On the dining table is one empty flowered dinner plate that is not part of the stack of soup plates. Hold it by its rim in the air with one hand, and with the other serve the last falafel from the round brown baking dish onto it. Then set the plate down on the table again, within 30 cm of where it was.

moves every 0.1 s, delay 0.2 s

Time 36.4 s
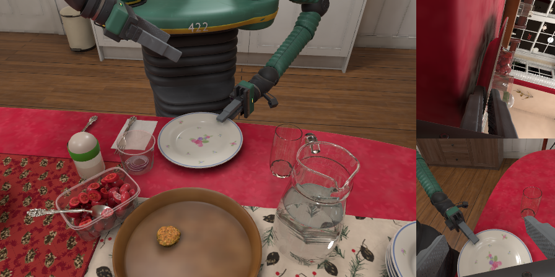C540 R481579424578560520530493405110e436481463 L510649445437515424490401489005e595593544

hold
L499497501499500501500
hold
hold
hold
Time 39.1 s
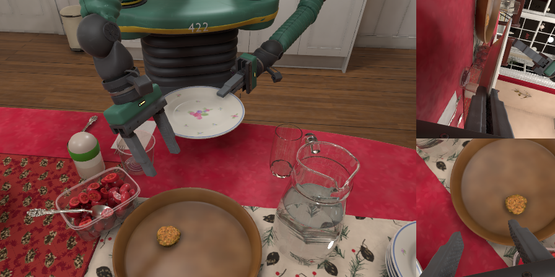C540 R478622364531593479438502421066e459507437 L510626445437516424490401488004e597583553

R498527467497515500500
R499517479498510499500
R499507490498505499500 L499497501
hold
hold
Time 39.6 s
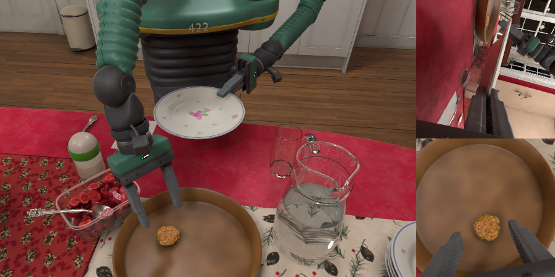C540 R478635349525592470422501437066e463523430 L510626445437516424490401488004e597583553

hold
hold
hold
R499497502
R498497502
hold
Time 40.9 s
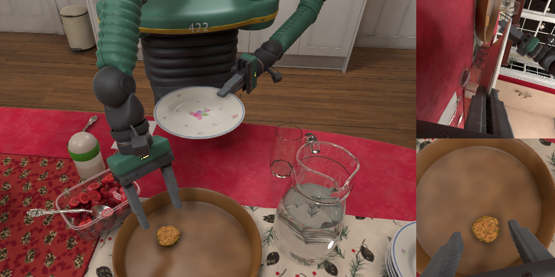C540 R478636349524592470422500437063e463523430 L510626445437516424490401488004e597583553

R502523499
R501520499
R501516500
R500513500
R500509500
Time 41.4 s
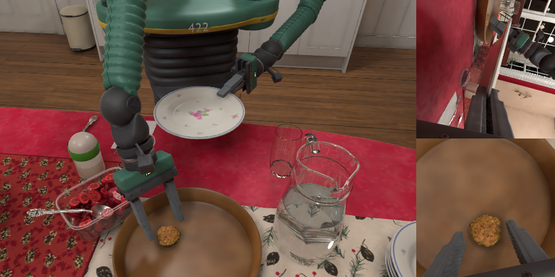C540 R479646348524592470422500437060e463532428 L510626445437516424490401488004e597583553

R500505500
R499502500
hold
R499499501
R500498501500500500497
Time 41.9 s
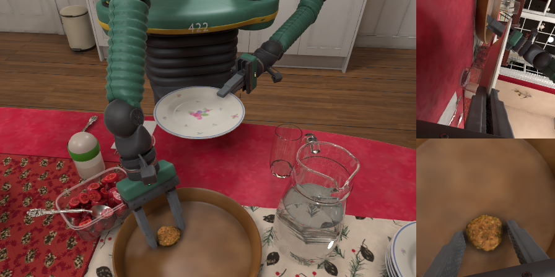C540 R480651348524592470422500438060e462535427 L510626445437516424490401488004e597583553

R499498501500500500496
R499498501
R499498501499500500497
hold
R499498501500500500497
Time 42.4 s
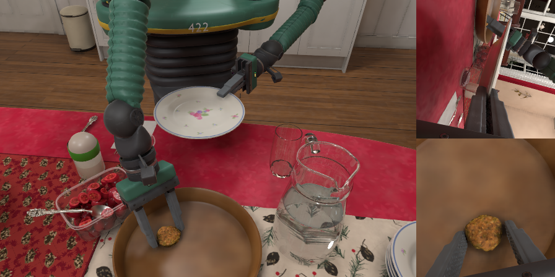C540 R480651348524592470422500437053e462535427 L510626445437516424490401488004e597583553

hold
R499499501500500500497
hold
hold
hold
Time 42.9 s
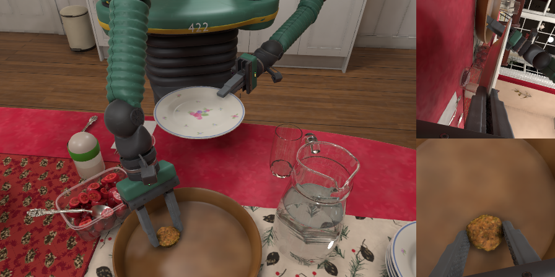C540 R480651348524592470422500438048e463535427 L510626445437516424490401488004e597583553

hold
R499491503500500500497
R500482505500500500496
R501469508500500499508
R501458511
R502452516
R503452522
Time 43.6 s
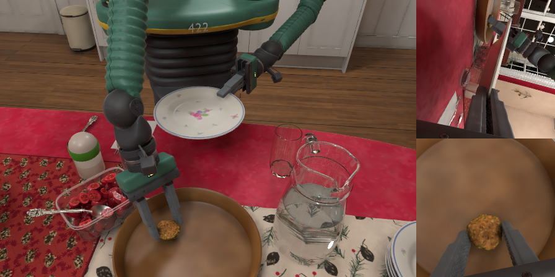C540 R480642350525592469422500438047e463524430 L510626445437516424490401488004e597583553

R505455530501500501500e510458527
R506460537e510459531
R508468545
R509476551502500500500
R509485554
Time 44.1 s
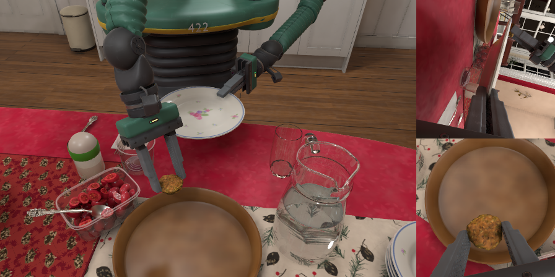C540 R483619364524592469422499438047e466501445 L510626445437516424490401488004e597583553

R510492556502500501500
R510496557
R510498557502501501500
R510499557
R509500555
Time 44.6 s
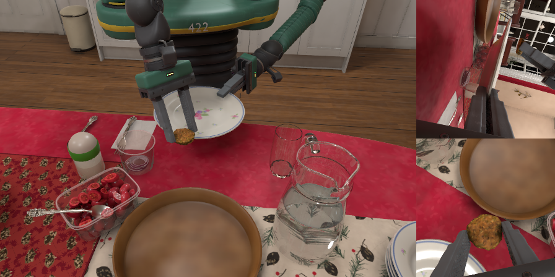C540 R488614393523593470421500438047e464487461 L510626445437516424490401488004e597584553

R508502547
R506505538502500500500
R504509534502500501500e479500489
R503515531e471509473
R504519526e475516465
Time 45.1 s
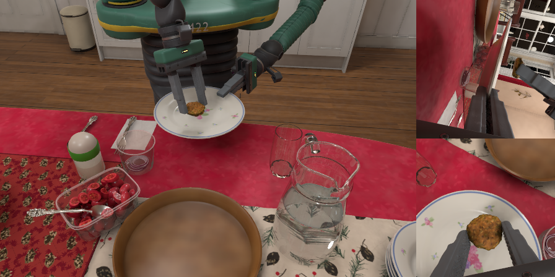C540 R493615417522594472421500439047e455482464 L510626445437516424490401488004e597584553

R505519518
R504517511
R502512506
R500505503
R498501502
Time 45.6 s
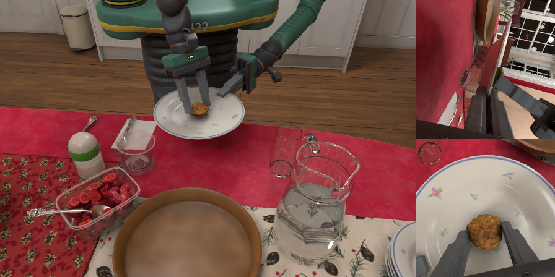C540 R495625427521594473421500439047e449490449 L510626445437516424490401488004e597583553

R498499501
hold
hold
R499499501500500500517
hold
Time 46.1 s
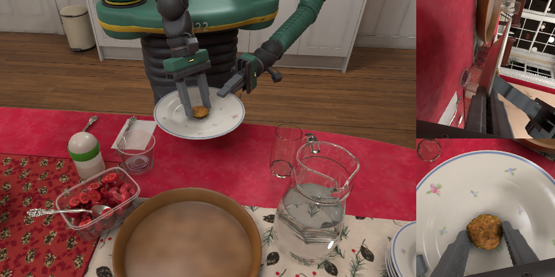C540 R495626427521594473421500439047e448491449 L510626445437516424489401487004e597583553

R499500501
hold
R499496501
R499491501
R498483501 L499499501
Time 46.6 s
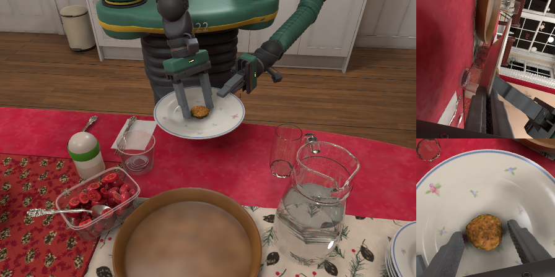C540 R495626427521594473421500439064e448491449 L510626445437516424490401488004e597583553

R497475501 L499504501
R495472492499503499500 L498511501499500501500
R492475476497508498500 L498519501
R489483464496511497500 L499525501
R487491461496512497500 L499529500
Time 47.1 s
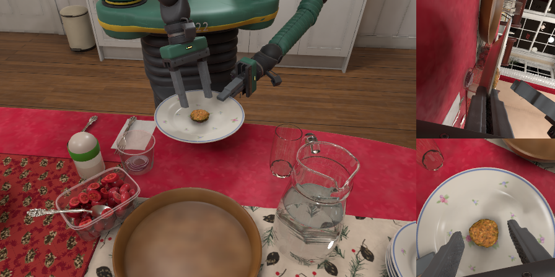C540 R493615423521593470418500443064e449482462 L509632445437516424490401487004e596586551

R488495466496510498500 L498530500
R492497477497507499500 L499528501499500500500e498512487
R495497489498504499500 L500521501e499509489
R498497496 L499513501e500506493
L499506501e500504495
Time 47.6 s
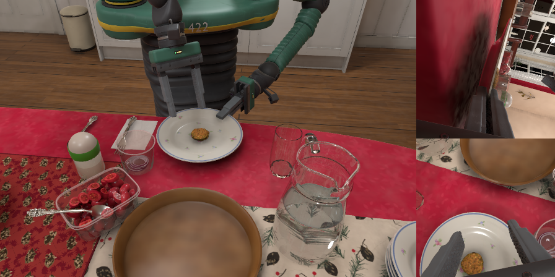C540 R489613407519590462410501457064e447483459 L510648445437517424489401487004e595592545

L499502501e500502497
L499500501e500501498
Le500501499
hold
hold
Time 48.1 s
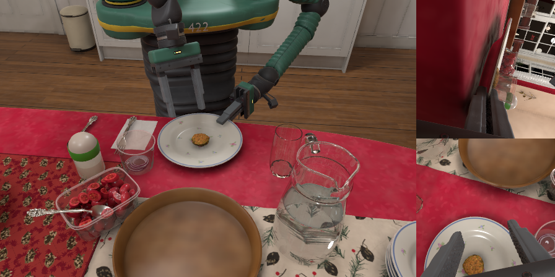C540 R489613407519590461410500457064e447483459 L510650445437516424490401487004e595593544

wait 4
L498498500
hold
R498499501
hold
L499499500500500500510
hold
L499499501
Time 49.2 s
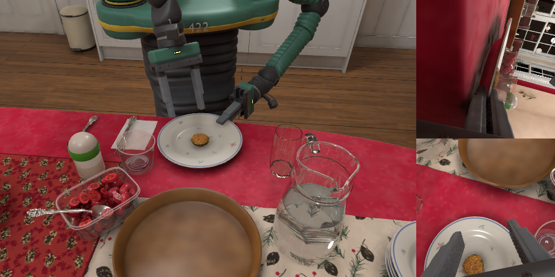C540 R489613407519590461410500457064e446483459 L509650445437516424490401487013e595594544

L499500501500500499500
L499499501
hold
L499498501
L501498503
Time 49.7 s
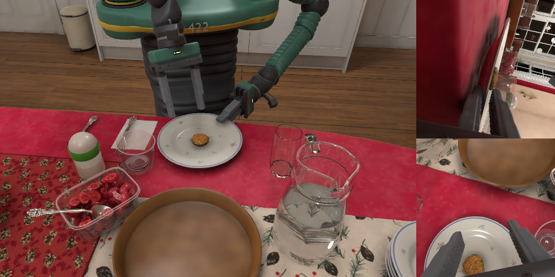C540 R489613407519590461410500457064e446483459 L509650445437517424489401487013e595593544

L502498505
L505497508
L508496511
L512495516
L516492519
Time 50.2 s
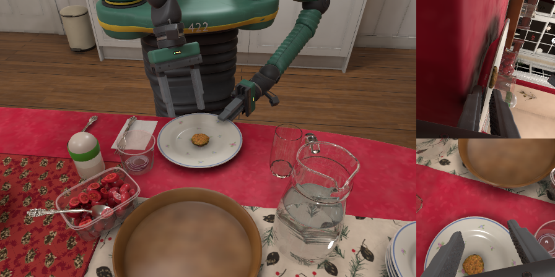C540 R489613407519590461410500457064e446483459 L512649448437517424489401487014e596590546

L519483517
L520474512500500500531
L520469507
L518469505e513463501
L513475503
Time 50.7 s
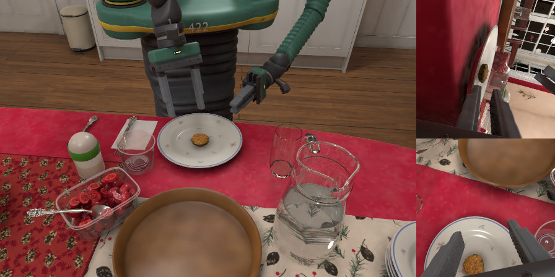C540 R489613407519590461410500457064e446483459 L522639455437518424489402486030e603574550

L508483502
L503491501
hold
hold
hold
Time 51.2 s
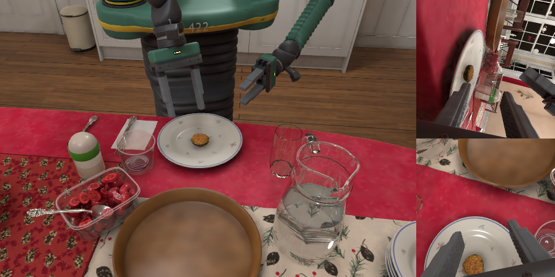C540 R489613407519590461410500457064e446483459 L527632456437517424489402487045e605565550

hold
hold
L499499501
L500500501
hold
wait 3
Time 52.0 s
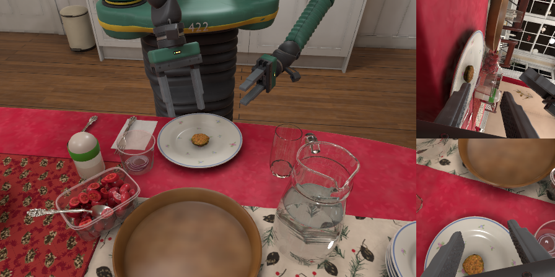C540 R489613407519590461410500457064e446483459 L527632456437517424489401487045e605565550

hold
hold
hold
hold
hold
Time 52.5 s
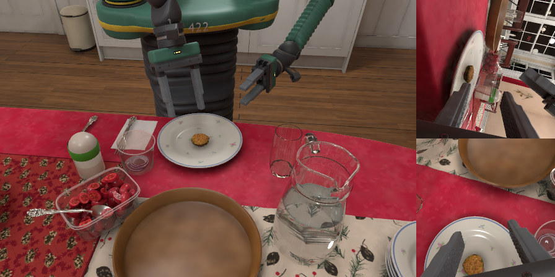C540 R489613407519590461410500457064e446483459 L527632456437517424489401487045e605565550

hold
hold
hold
hold
hold
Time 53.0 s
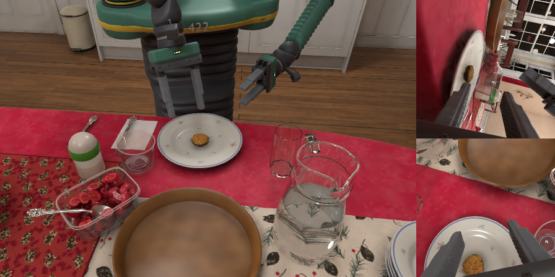C540 R489613407519590461410500457064e446483459 L527632456437517424489401487045e605565550

done
